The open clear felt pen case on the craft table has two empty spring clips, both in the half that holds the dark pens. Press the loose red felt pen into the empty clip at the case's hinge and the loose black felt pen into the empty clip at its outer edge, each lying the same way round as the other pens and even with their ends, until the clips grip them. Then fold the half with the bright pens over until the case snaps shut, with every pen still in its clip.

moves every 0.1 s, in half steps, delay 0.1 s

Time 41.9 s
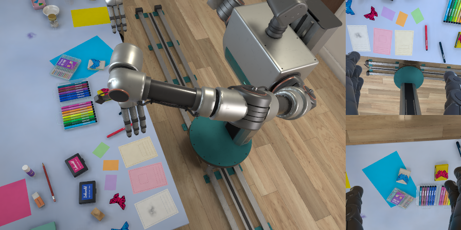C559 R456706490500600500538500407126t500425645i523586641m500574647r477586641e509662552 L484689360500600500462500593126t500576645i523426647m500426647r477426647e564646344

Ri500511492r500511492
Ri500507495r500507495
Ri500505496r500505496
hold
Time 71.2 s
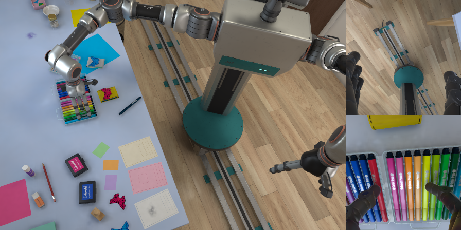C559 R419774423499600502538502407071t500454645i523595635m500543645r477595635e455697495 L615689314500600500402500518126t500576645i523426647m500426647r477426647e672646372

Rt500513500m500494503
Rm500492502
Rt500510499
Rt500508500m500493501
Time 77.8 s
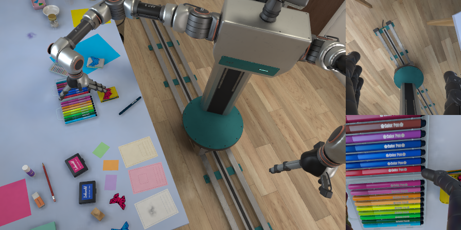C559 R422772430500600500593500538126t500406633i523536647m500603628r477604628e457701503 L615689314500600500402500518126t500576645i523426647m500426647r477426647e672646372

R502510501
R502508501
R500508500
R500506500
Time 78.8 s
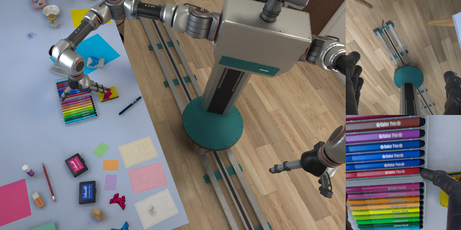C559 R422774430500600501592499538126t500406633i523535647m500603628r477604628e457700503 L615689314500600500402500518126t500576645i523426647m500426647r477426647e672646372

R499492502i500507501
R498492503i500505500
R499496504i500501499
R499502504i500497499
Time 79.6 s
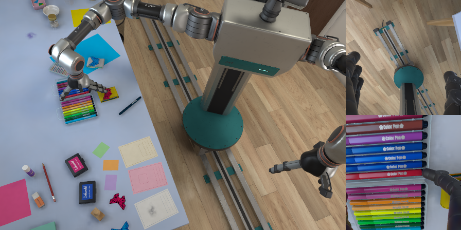C559 R422774430500600500592500538126t500406633i523537647m500603628r477604628e457701504 L615689314500600500402500518126t500576645i523426647m500426647r477426647e672646372

Ri500497500
Ri500497500
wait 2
R498498499i500497501
R498492499
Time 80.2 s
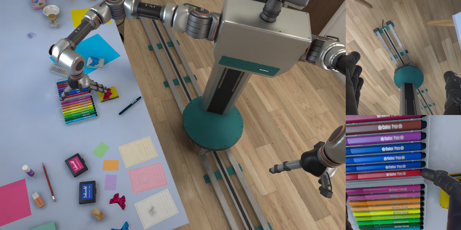C559 R422774431500600501593499538126t500406633i523536646m500603628r477604628e457700504 L615689314500600500402500518126t500576645i523426647m500426647r477426647e672646372

R497490498i500499501
R497494498i500501500
R498500499i500502499
R500506500
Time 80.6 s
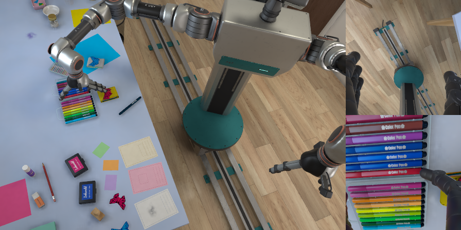C559 R421772430500600500592500538126t500406633i523534647m500603628r477604628e457700503 L615689314500600500402500518126t500576645i523426647m500426647r477426647e672646372

R500510500
R502510501
R503510502
R502512501i500500501
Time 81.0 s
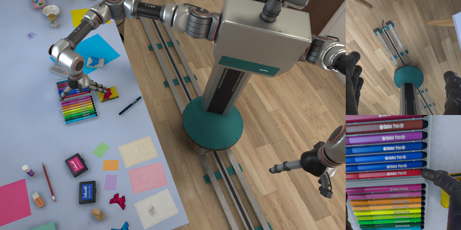C559 R422774430500600500593500538126t500406633i523536646m500603628r477604628e457700503 L615689314500600500402500518126t500576645i523426647m500426647r477426647e672646372

hold
Ri500503502
Ri500504502
Ri500506502
Ri500509501
R499508502i500511501
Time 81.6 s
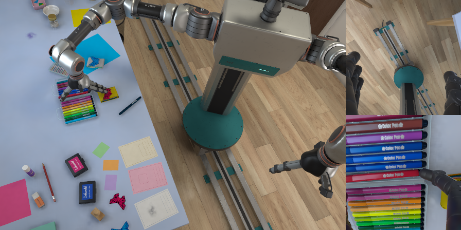C559 R422774430500600501592499538126t500406633i523533647m500603628r477604628e457700503 L615689314500600500402500518126t500576645i523426647m500426647r477426647e672646372

R497510501i500513500
R497510501i500513500
R496510499i500511500
Ri500506501
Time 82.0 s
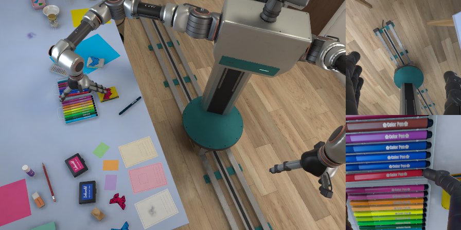C559 R422775430501600501592499538126t500406633i523540646m500603628r477604628e457700502 L615689314500600500402500518126t500576645i523426647m500426647r477426647e672646372

R496508499i500500502
Ri500494502
Ri500492502
Ri500491501
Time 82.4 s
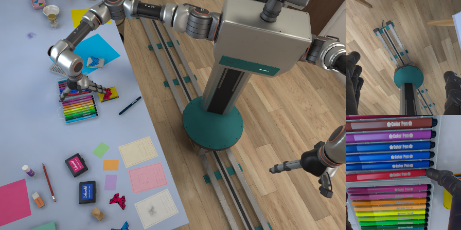C559 R421775430501600501592499538126t500406633i523543647m500603628r477604628e457700502 L615689314500600500402500518126t500576645i523426647m500426647r477426647e672646372

hold
hold
hold
hold
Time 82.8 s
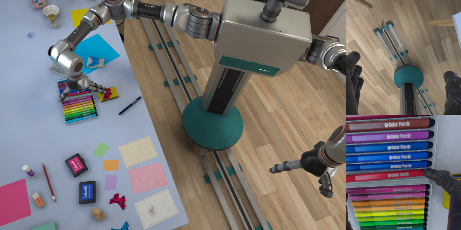C559 R421775430501600501593499538126t500406633i523540647m500603628r477604628e457700502 L616689314500600500402500518126t500576645i523426647m500426647r477426647e672646372

hold
hold
hold
hold
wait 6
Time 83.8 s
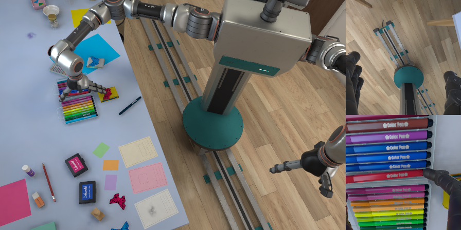C559 R421775430501600501593499538126t500406633i523538647m500603628r477604628e457700502 L616689314500600500402500518126t500576645i523426647m500426647r477426647e672646372

hold
hold
hold
hold
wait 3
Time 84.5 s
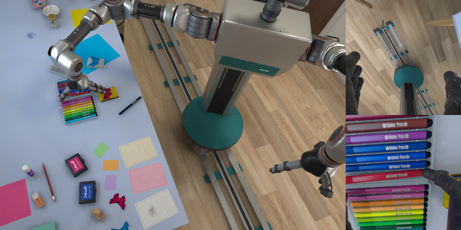C559 R421775430501600501593499538126t500406633i523538647m500603628r477604628e457700502 L616689314500600500402500518126t500576645i523426647m500426647r477426647e672646372

hold
hold
hold
hold
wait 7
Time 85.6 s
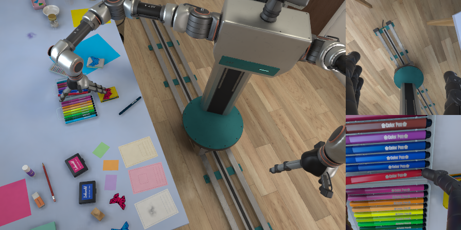C559 R421775430501600501593499538126t500406633i523537647m500603628r477604628e457700502 L616689314500600500402500518126t500576645i523426647m500426647r477426647e672646372

hold
hold
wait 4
R496508499
R494506498
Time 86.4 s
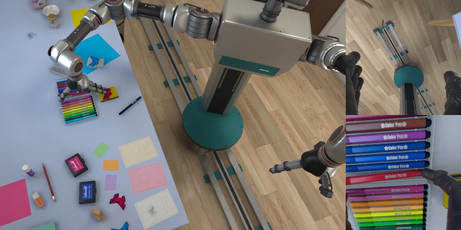C559 R421775430501600501593499538126t500406633i523536647m500603628r477604628e457700502 L616689314500600500402500518126t500576645i523426647m500426647r477426647e672646372

R493506500
R493506500i500496500
R494506498i500495500
R494506498i500494500
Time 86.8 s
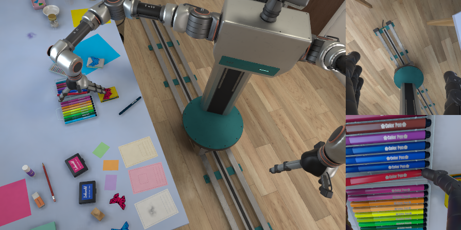C559 R420775430501600501593499538126t500406633i523537647m500603628r477604628e457700501 L615689314500600500402500518126t500576645i523426647m500426647r477426647e672646372

Ri500494501
Ri500494501
hold
hold
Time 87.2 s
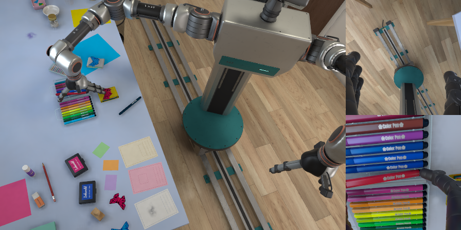C559 R420775429501600501593499538126t500406633i523533648m500603628r477604628e457700501 L615689314500600500402500518126t500576645i523426647m500426647r477426647e672646372

hold
Ri500498500
hold
hold
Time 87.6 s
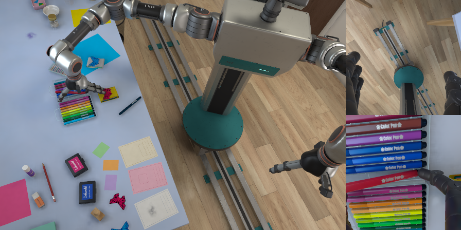C559 R420775429500600501593499538126t500406633i523531648m500603628r477604628e457700501 L615689314500600500402500518126t500576645i523426647m500426647r477426647e672646372

hold
hold
hold
hold
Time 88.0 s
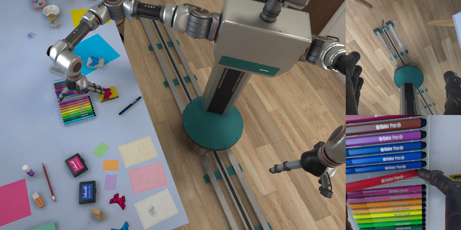C559 R419775429500600501593499538126t500406633i523531647m500603628r477604628e457700501 L615689314500600500402500518126t500576645i523426647m500426647r477426647e672646372

hold
hold
hold
hold
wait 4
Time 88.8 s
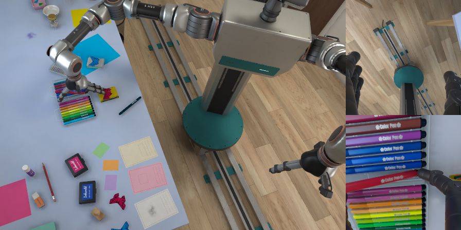C559 R419775429500600501593499538126t500406633i523530647m500603628r477604628e457700501 L615689314500600500402500518126t500576645i523426647m500426647r477426647e672646372

hold
hold
hold
hold
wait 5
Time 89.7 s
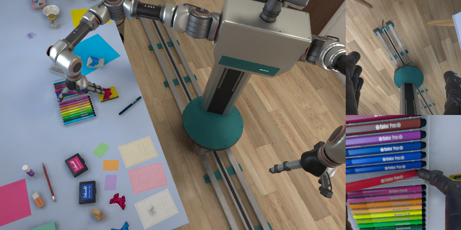C559 R419775429500600501593499538126t500406633i523530647m500603628r477604628e457700501 L615689314500600500402500518126t500576645i523426647m500426647r477426647e672646372

hold
hold
hold
hold
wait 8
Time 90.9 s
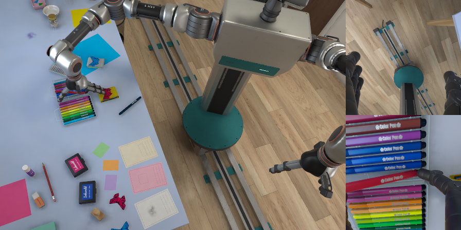C559 R419775429500600501593499538126t500406633i523530647m500603628r477604628e457700501 L615689314500600500402500518126t500576645i523426647m500426647r477426647e672646372

R498502499
R498500499
R496498499
R496496499
R498496499
hold
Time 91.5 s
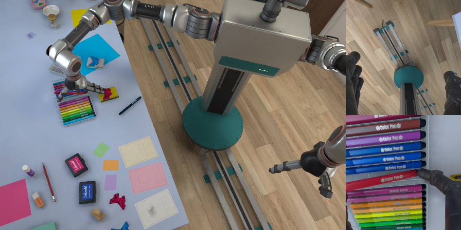C559 R419774429500600500593500538126t500406633i523531648m500603628r477604628e457700501 L615689314500600500402500518126t500576645i523426647m500426647r477426647e672646372

R500498500
R498496499
R498496499
R500496500
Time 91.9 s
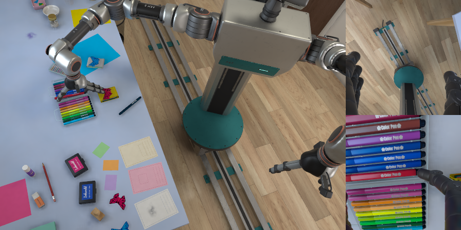C559 R419773429500600500593500538126t500406633i523530648m500603628r477604628e457699501 L615689314500600500402500518126t500576645i523426647m500426647r477426647e672646372

R500494500
R500490500
R500482500
R500478500
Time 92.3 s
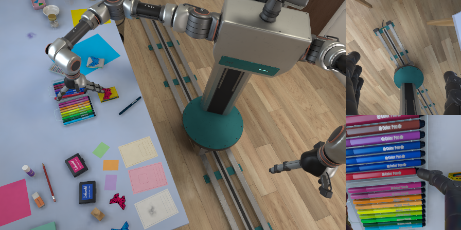C559 R419772429500600500592500538126t500406633i523530648m500603628r477604628e457699501 L615689314500600500402500518126t500576645i523426647m500426647r477426647e672646372

hold
R500496500
hold
hold
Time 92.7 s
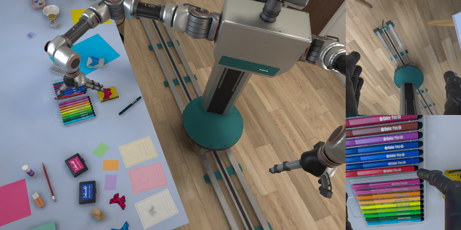C559 R419769429500600500593500538126t500406633i523530648m500603628r477604628e457699502 L615689314500600500402500518126t500576645i523426647m500426647r477426647e672646372

R497494501500510500500t500515509i500531501m500471518r500498502e502510501
R494488501498520499500t500529512i500573481m500462519e500508500
R493482500498530499500t500530510m500464514
R492478502498538499500t500522505m500479504
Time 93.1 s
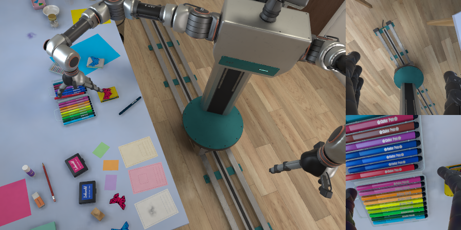C559 R418767429501600499596500528126t500423642i523578644m500575645r477603629e457700502 L615689314500600500402500518126t500576645i523426647m500426647r477426647e672646372

R490484501498542499500t500513502m500486501
R490494501498544499500t500509501i500504497m500487500
R490498501498544499500t500507500m500488500
R492500502498544499500t500506500m500488500
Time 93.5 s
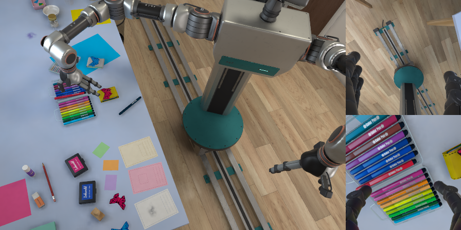C559 R416764429501600498600499495097t500440645i523603629m500554647r477603629e457700502 L615689314500600500402500518126t500576645i523426647m500426647r477426647e672646372

R492500502498542499500t500506500m500488495
R489500502498542499500t500507500m500488491e502508501
R490500501498542499500t500509500m500487486
R492500502498542499500t500509499m500488489
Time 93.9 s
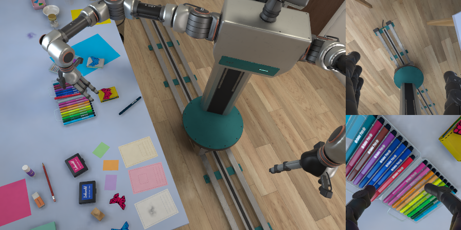C559 R414764430501600496593498462074t500447645i523603629m500538640r477603629e457700502 L615689314500600500402500518126t500576645i523426647m500426647r477426647e672646372

R492500502497542501500t500510495m500489493
R491500503497544501500t500510491m500490497
R491500503500544500500t500509489m500494499
R490502501500542500500t500511488m500495500
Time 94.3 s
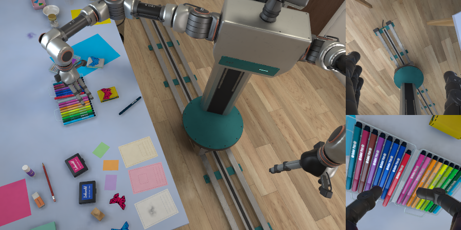C559 R412764430500600495575497433047t500460640i523603629m500525631r477603629e457700503 L615689314500600500402500518126t500576645i523426647m500426647r477426647e672646372

R493504500497536501500t500510491m500496500
R494508501497530501500t500509495
R494512501499526502500t500507499
R494514501499522502500t500506500
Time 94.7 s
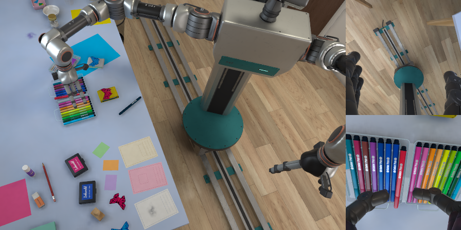C559 R410765430498600494554496416031t500471628i523603629m500520631r477603629e457700503 L615689314500600500402500518126t500576645i523426647m500426647r477426647e672646372

R494516501500520500500t500503500m500499499e501510498
R497516501500518500500t500504499i500498501m500495498r500499501e499508497
R498512499497514501500t500503500i500499500m500501500r500500499
R497508501499510502500t500502499i500499500m500498499r500499500
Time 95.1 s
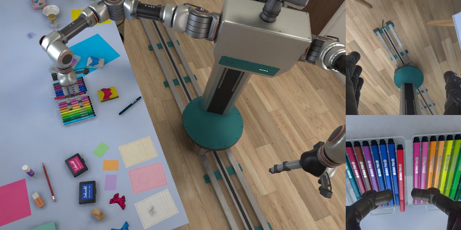C559 R409769430497600494541496409024t500476628i523601630m500518630r477602630e457701502 L615689314500600500402500518126t500576645i523426647m500426647r477426647e672646372

R499504502500506500500t500502500i500502499m500502501r500501499
hold
Rt500501501m500502501r500503498
Rr500504497
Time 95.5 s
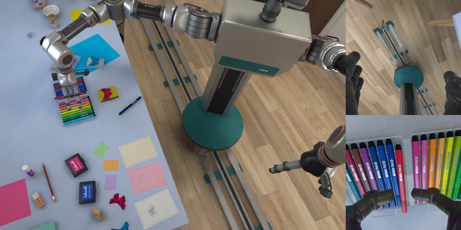C559 R409770431496600494537495407024t500478629i523603629m500519630r477600631e457701502 L615689314500600500402500518126t500576645i523426647m500426647r477426647e672646372

Rr500502498
R497506498
R492514497r500501499
R489520495499500502500
